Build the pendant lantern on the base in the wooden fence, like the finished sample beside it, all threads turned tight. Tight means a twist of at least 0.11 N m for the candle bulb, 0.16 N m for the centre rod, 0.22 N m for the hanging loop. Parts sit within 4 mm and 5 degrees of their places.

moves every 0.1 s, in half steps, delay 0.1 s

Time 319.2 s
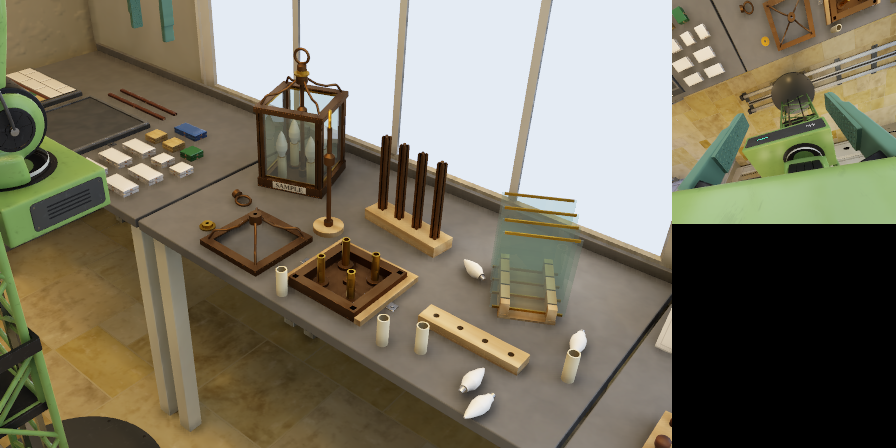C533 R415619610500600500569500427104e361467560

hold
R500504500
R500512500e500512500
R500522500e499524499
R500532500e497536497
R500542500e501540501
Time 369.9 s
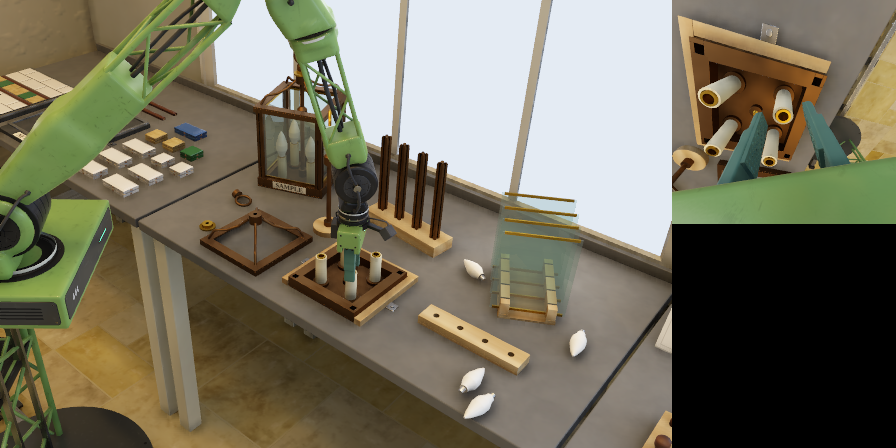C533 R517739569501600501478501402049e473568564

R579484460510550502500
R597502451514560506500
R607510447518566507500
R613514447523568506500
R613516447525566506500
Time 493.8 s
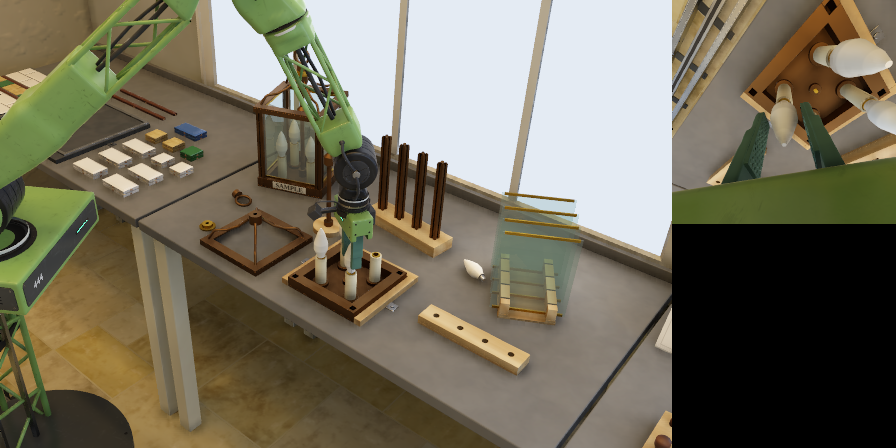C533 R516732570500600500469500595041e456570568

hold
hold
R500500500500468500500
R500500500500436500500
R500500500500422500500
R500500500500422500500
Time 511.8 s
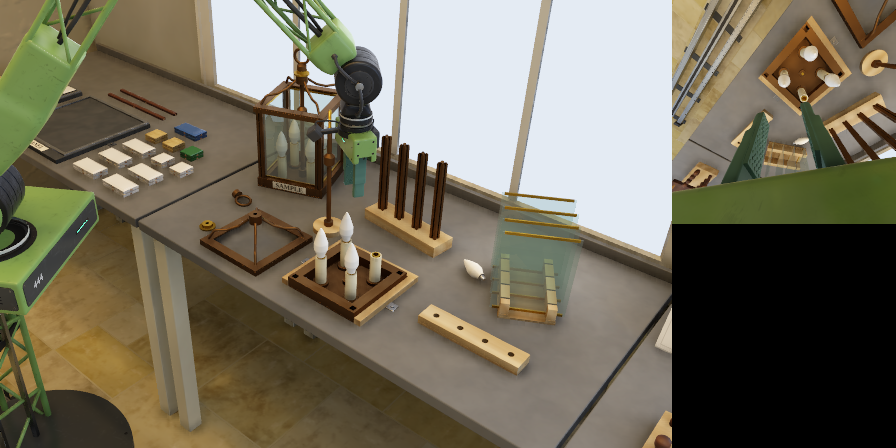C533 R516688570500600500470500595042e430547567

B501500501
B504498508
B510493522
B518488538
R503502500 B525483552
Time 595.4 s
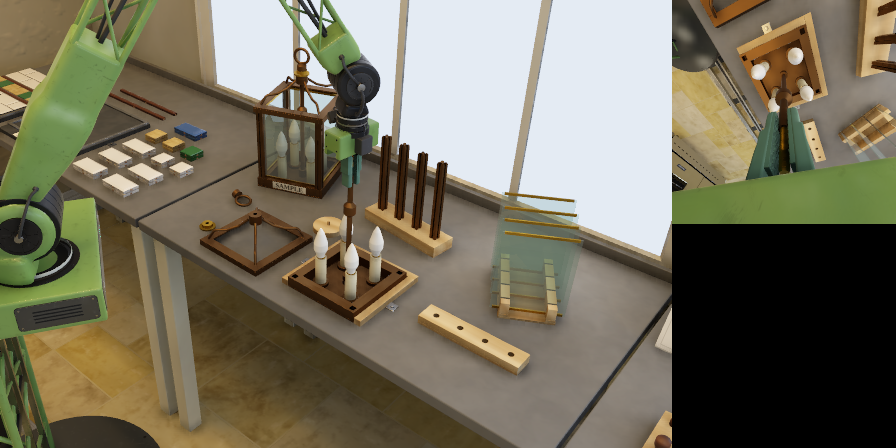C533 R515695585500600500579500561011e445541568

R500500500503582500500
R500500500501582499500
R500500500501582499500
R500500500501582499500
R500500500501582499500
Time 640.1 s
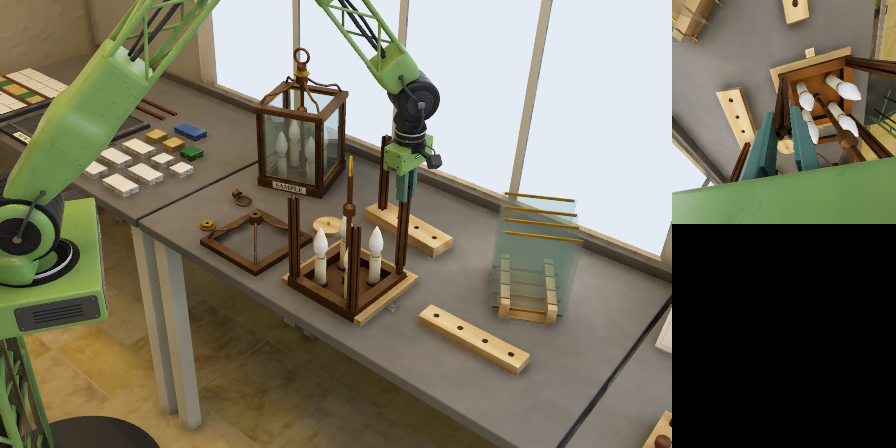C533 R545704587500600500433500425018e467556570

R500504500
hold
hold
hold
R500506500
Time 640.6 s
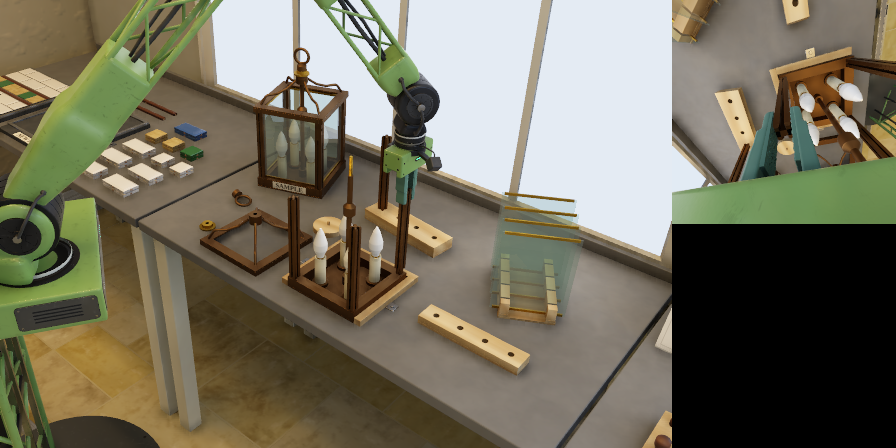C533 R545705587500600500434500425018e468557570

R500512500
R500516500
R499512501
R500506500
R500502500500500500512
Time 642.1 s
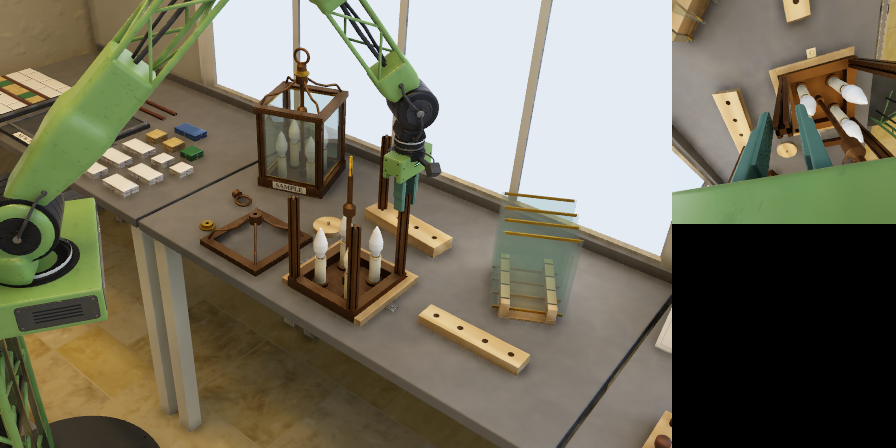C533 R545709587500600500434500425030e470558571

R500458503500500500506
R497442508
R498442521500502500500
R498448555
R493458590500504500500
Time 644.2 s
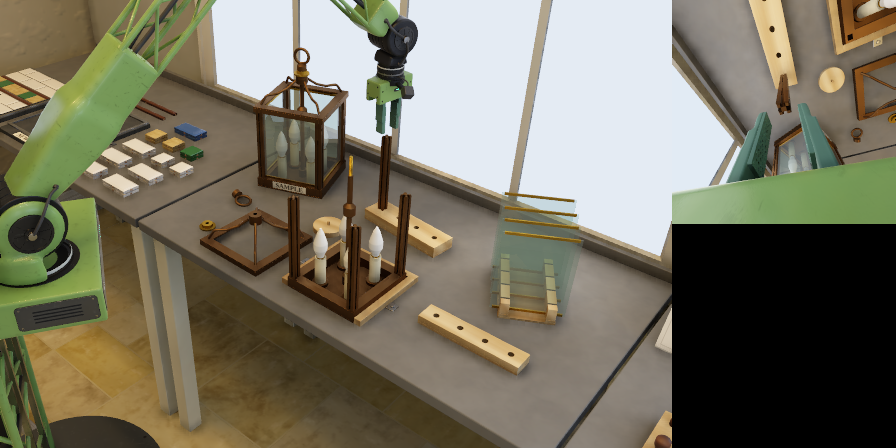C533 R540696656500600500425500434036e460563609

hold
R501518499
R501536499501502501500
R500548500
R500546500
R500536500
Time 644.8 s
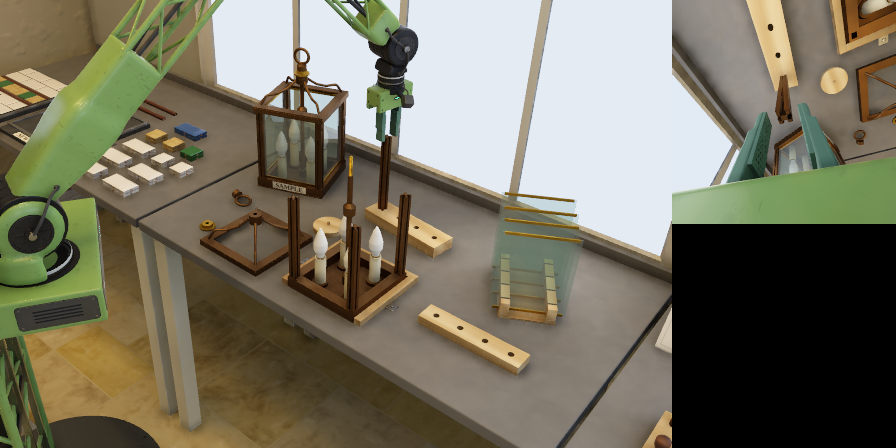C533 R540703656500600500424500435036e463566610

R500528500
R500514500
hold
hold
R500500500500500500477
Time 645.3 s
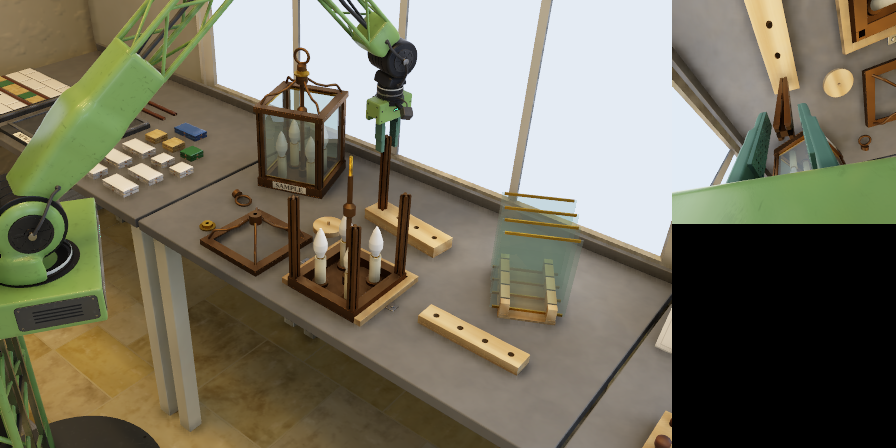C533 R540709656500600500424500435036e465569611

R500500500
hold
hold
hold
hold
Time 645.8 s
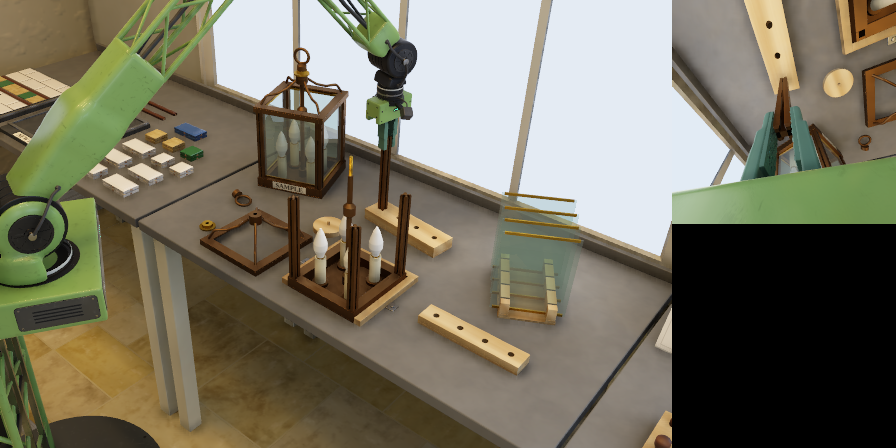C533 R540709656500600500424500435018e465569611

R500500500500500500494
hold
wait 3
R500480500
R499460499
R495446491500508500500
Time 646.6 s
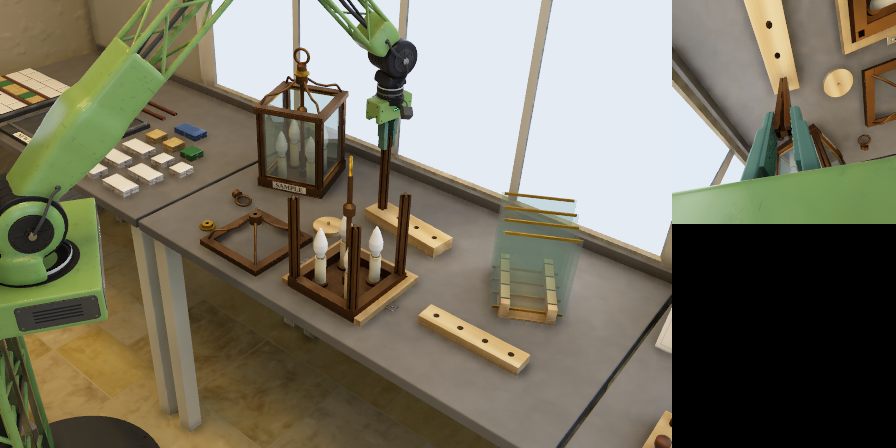C533 R540708656500600500424500435018e465569611

R489446483500518500500
R477454464500538500500
R464466443500556500500
R457478430500568500500
R452488424500574500500
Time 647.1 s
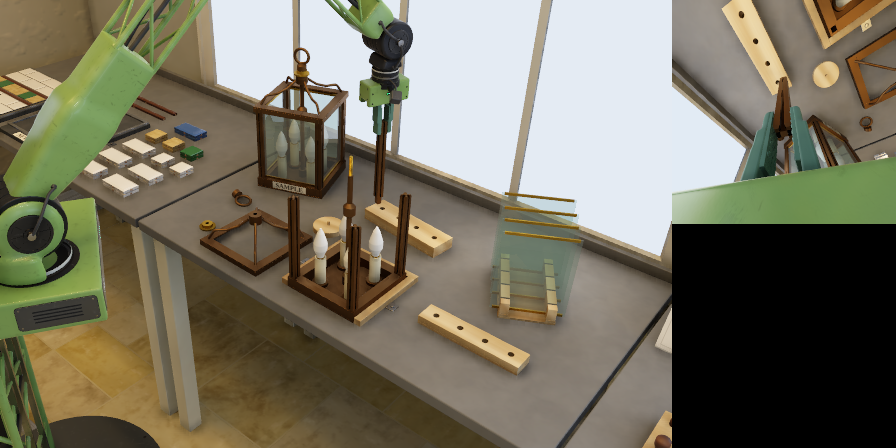C533 R535695649500600500410500457018e457559604

R450494426500574500500
R450498426500574500500
R452500424499576501500
R450504426499574501500
R456514431500570500500
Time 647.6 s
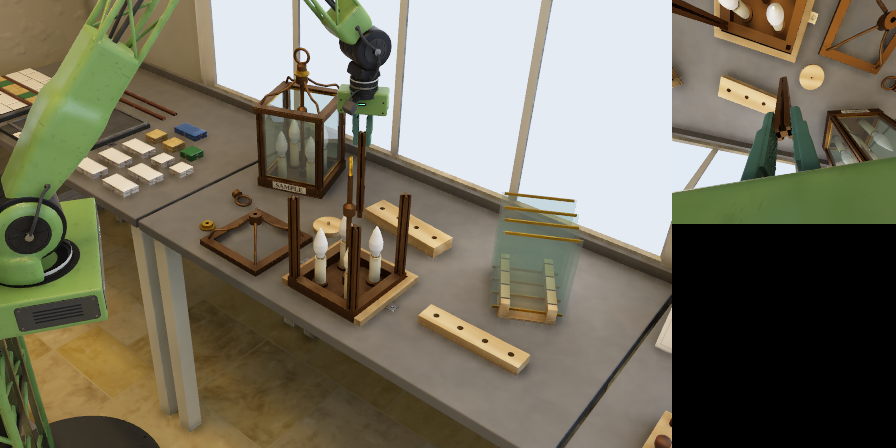C533 R522694629501600500403501525018e449548592

R462522440500562500500
R474528458500542500500
R486528477500522500500
R493520493
hold
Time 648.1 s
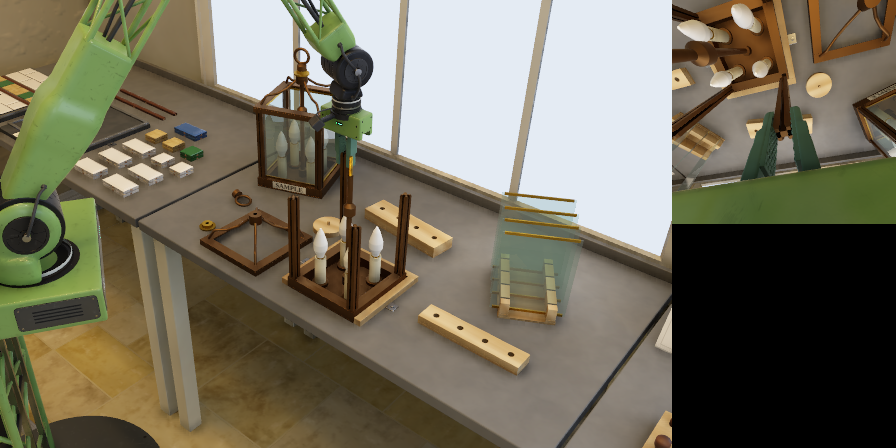C533 R513700615501600500425501566018e447545586

R500498500500500500500
hold
R500500500
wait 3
R500502500
R500506500
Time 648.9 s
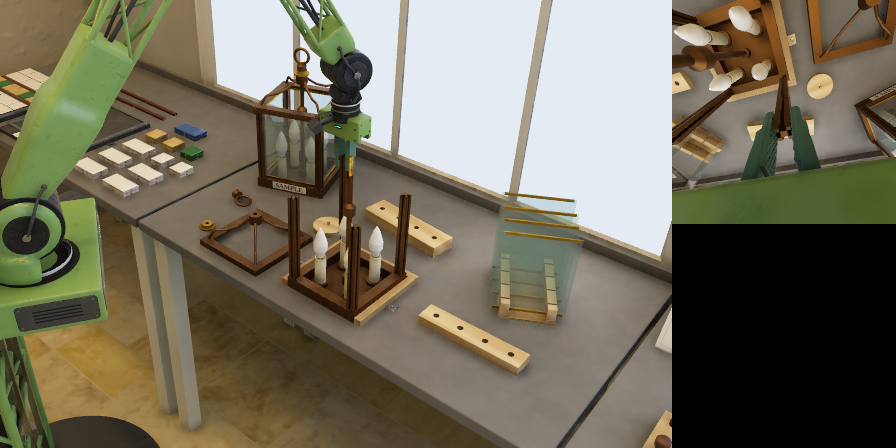C533 R513701615501600500425501566018e448546586

R500510500
R500510500
R500510500
R500510500
R500510500
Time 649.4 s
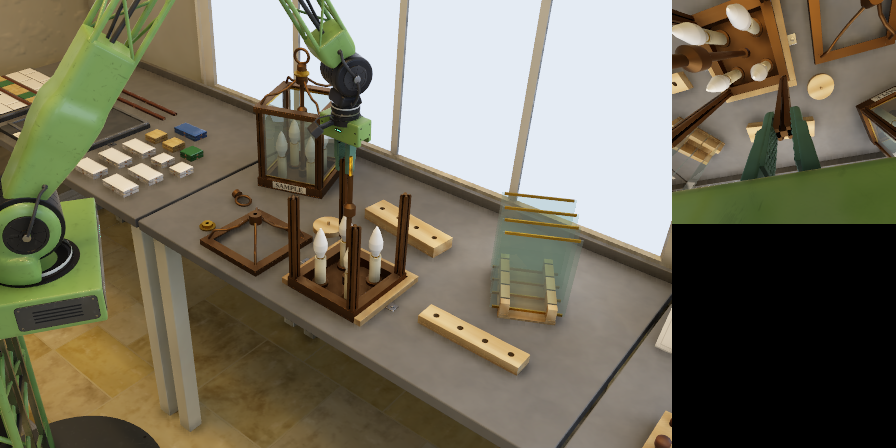C533 R513703615501600500425501566018e449547587

R500508500
R500508500
hold
R500502500
hold
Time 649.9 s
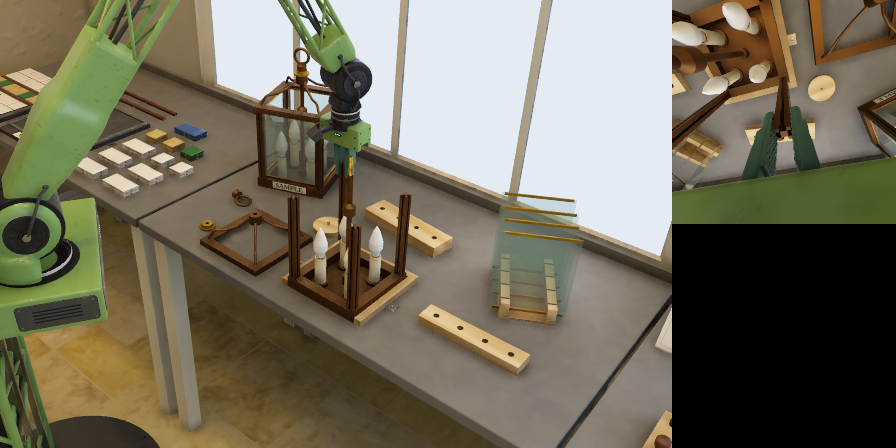C533 R513706615501600500425501566018e451548588

hold
R500506500
R500512500
R500514500
R500512500
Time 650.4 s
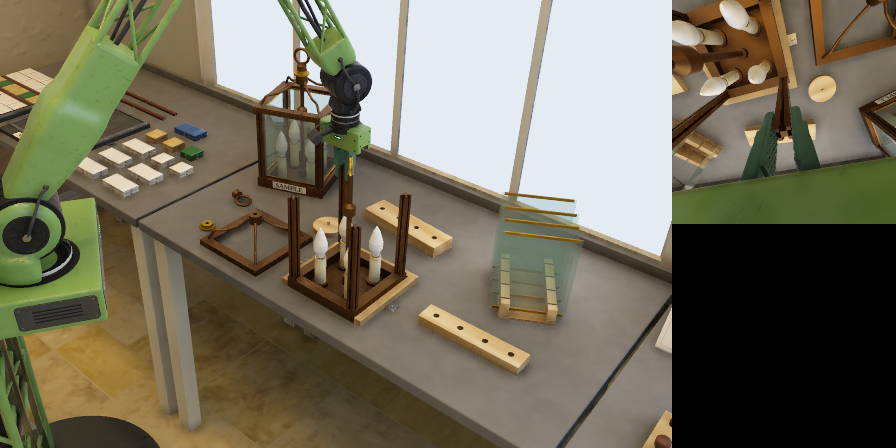C533 R513708615501600500425501566018e452549588

hold
R500504500500500500512
R500500500
hold
hold
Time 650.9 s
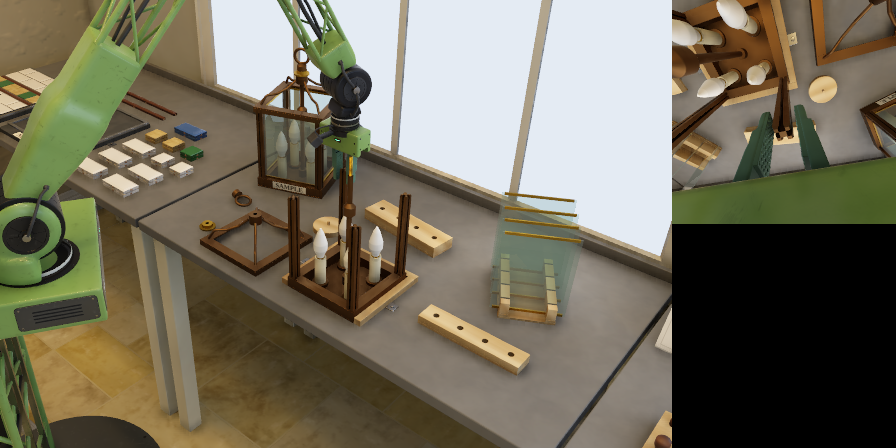C533 R513709615501600500425501566030e453550589

hold
hold
hold
hold
hold
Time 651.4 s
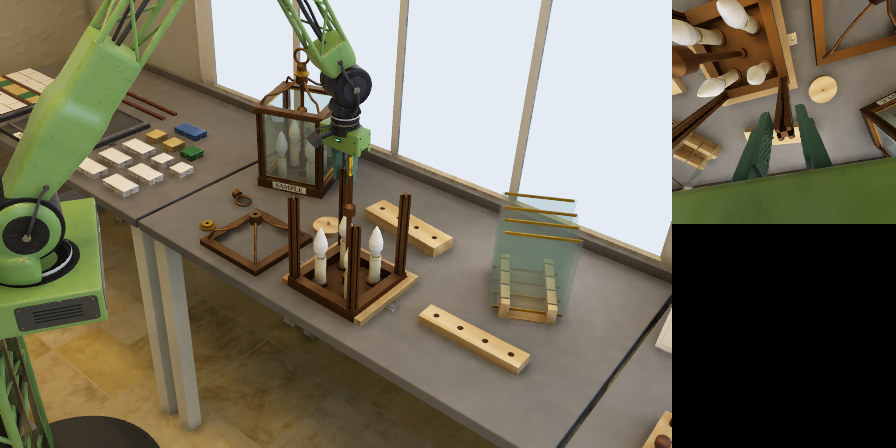C533 R513709615501600500425501566030e453550589

hold
hold
hold
hold
hold
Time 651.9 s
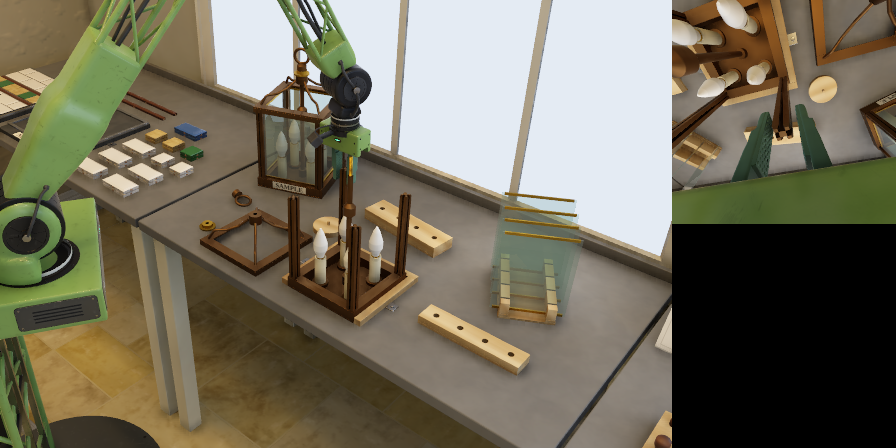C533 R513709615501600500425501566030e453550589

hold
hold
hold
R500480500
R501458499500500500496
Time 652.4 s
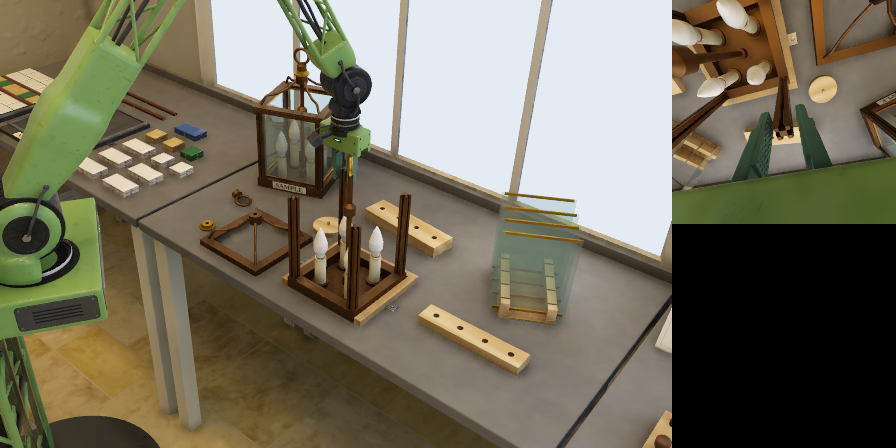C533 R513709615501600500425501566030e453550589

R504440496500496500500
R516438493500490500500
R541450482499476501500
R570464469500460500500
R590484458500448500500
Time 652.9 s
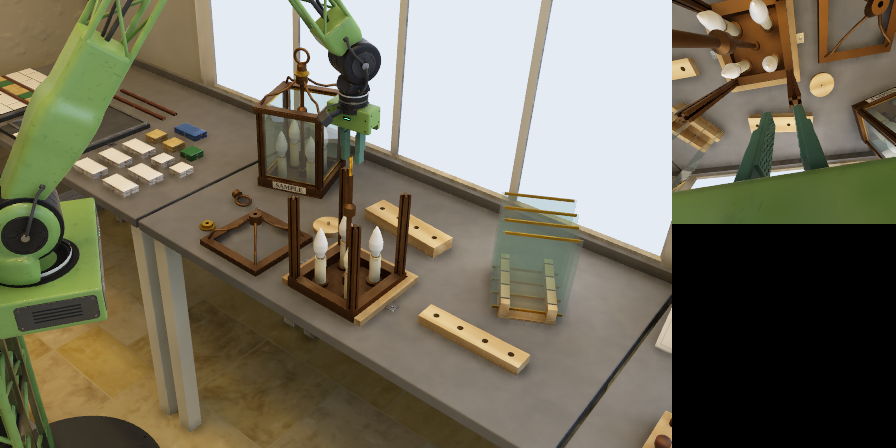C533 R519694612501600500417501556026e447544584

R596494455500442500500
R600502457500438500500
R603504454500438500500
R601502452500438497500
R603502454500438497500
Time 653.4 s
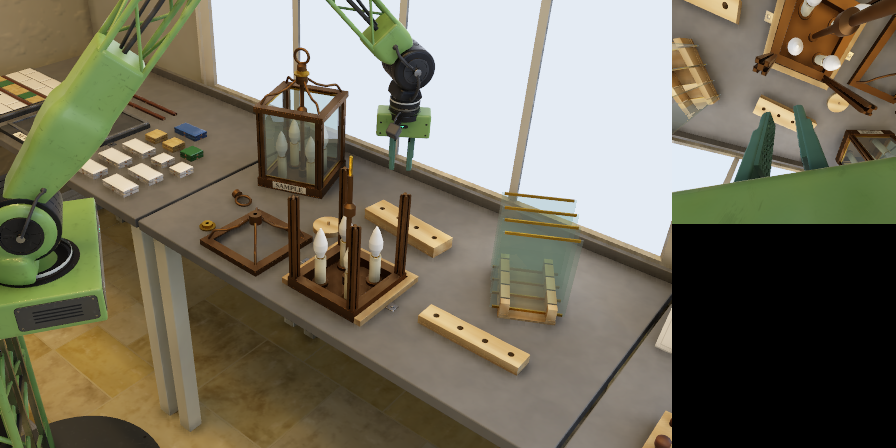C533 R545693600500600501400500504026e460552577

R603504454499438499500
R607504453500438500500
R607502453501436499500
R606502451500436497500
R604504452500436497500
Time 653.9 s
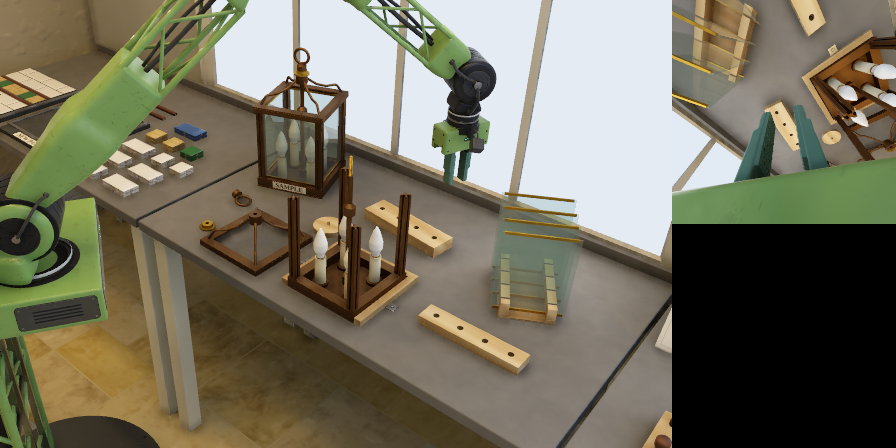C533 R573694587500600502414501448026e477565569

R607504453500434497500
R608506451500434497500
R607510453500436497500
R597520457500442497500
R581528463500450497500
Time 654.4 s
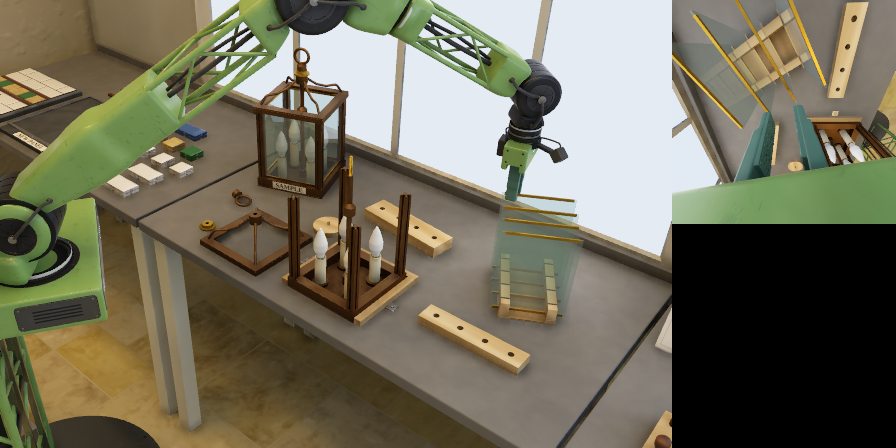C533 R602695574500600502459502409026e494584562

R553532477500466497500
R528532489500482500500
R510520496
hold
R500498500500500497500
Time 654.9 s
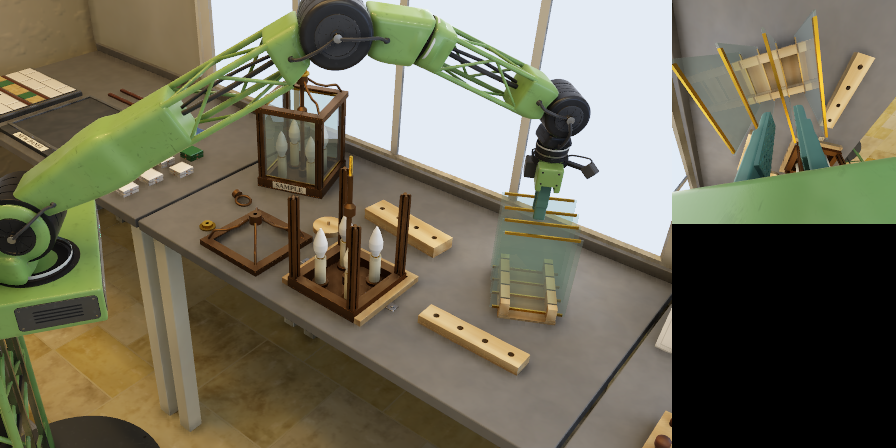C533 R612702569500600502479502402026e504598559

hold
hold
R499500501
hold
hold
hold
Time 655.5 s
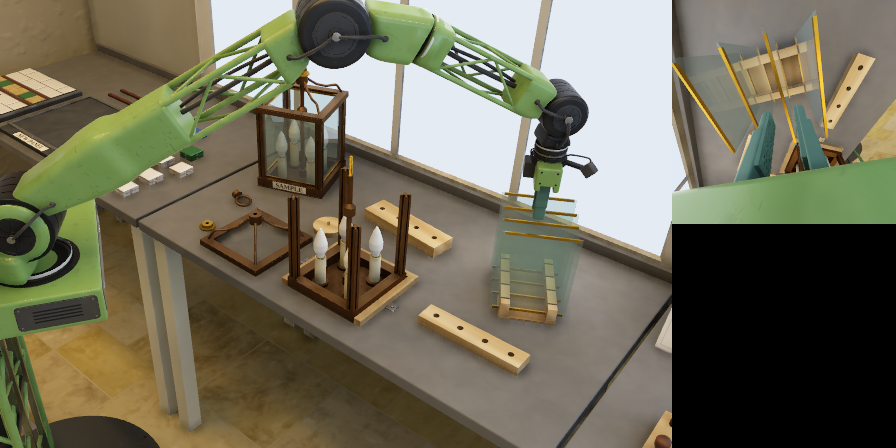C533 R612702570501600502479502402026e504597559

R509516497
R516534493
R514548495
R506548500
R501538501
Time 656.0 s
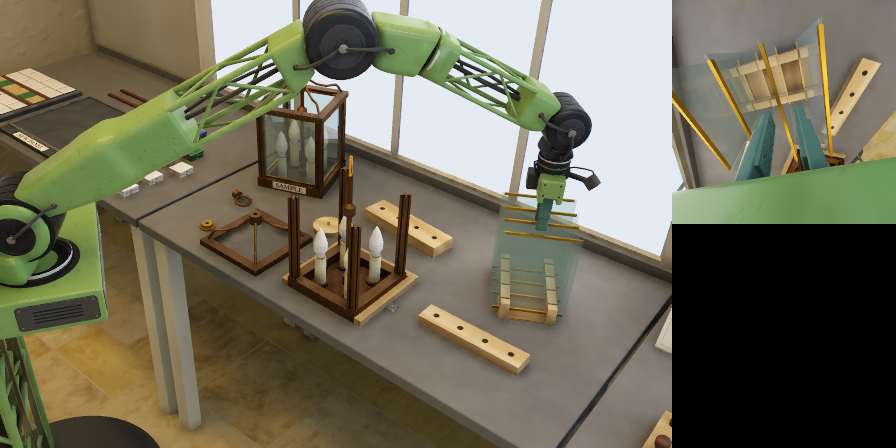C533 R614709568501600502479502402026e507602559

R500530500
R500514500
hold
hold
R500500500500502500474
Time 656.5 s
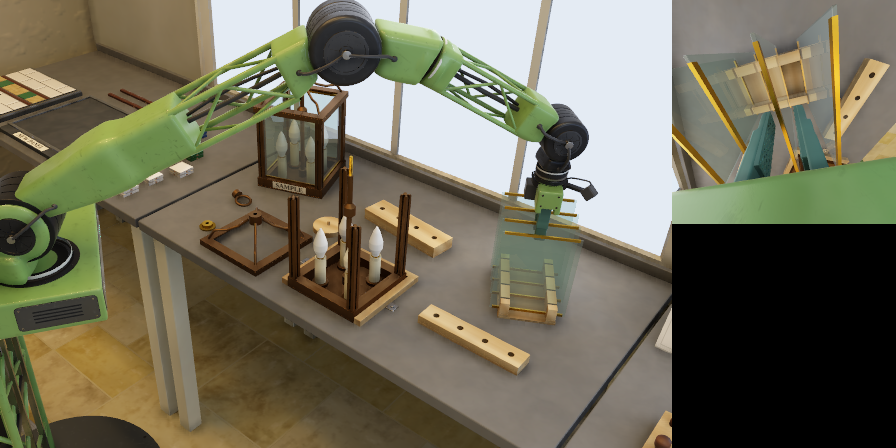C533 R614714569501600502479502402026e508605559

hold
hold
hold
hold
hold
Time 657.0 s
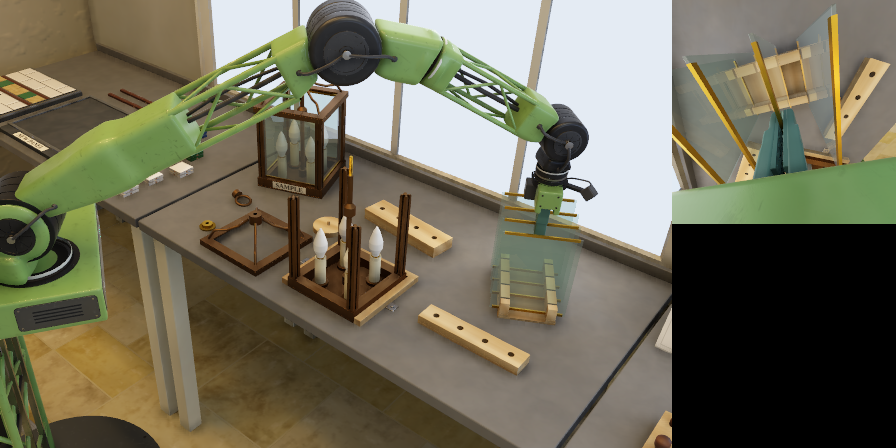C533 R614715569501600502479502402003e508605559

hold
hold
R500480500
R500458500
R499436499
R499424499
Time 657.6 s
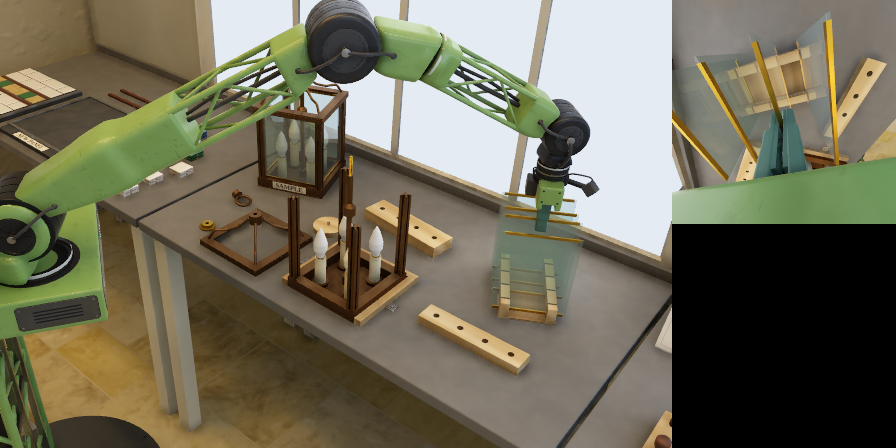C533 R614710569501600502479502402002e507603559

R500404500
R500382500
R499372501
R497370503500498500500
R483376511500494500500
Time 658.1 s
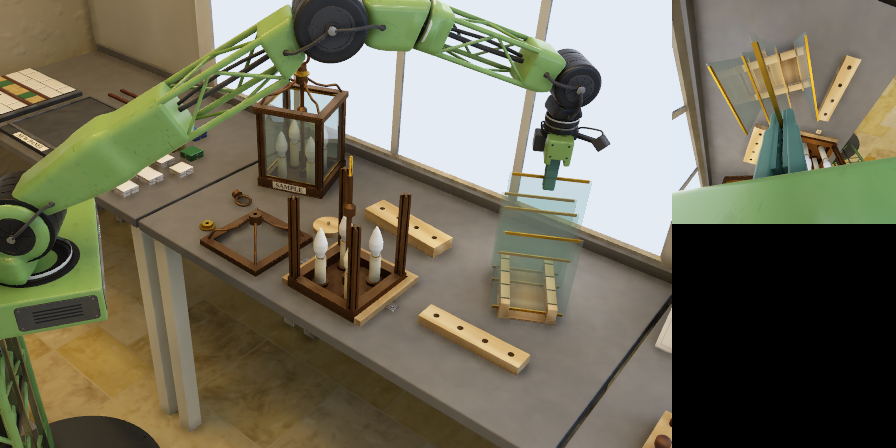C533 R614684569501600502479502402002e502593558

R466386522500488500500
R437406541499482499500
R415432556500474497500
R398460565501470499500
R393480567500468500500
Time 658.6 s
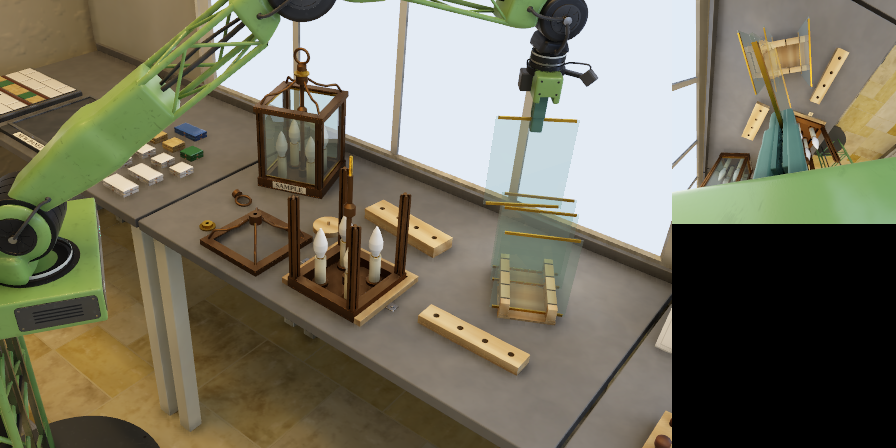C533 R602657577501600502492502400002e487575562

R391494569500466500500
R390496573500466500500
R390496570500466500500
R388498569500466500500
R386496563500466500500
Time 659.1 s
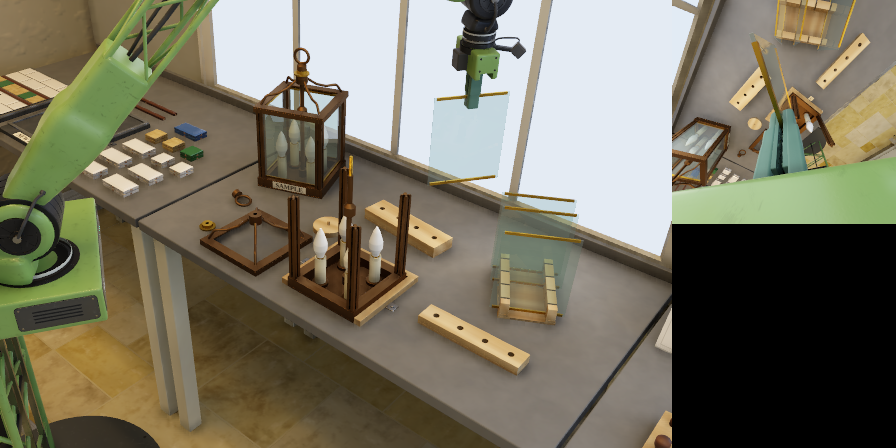C533 R573655596502600503523502403002e465554571

R383494554500468500500
R379492542500468500500
R374490524499468499500
R371486505499470499500
R374484488500472500500
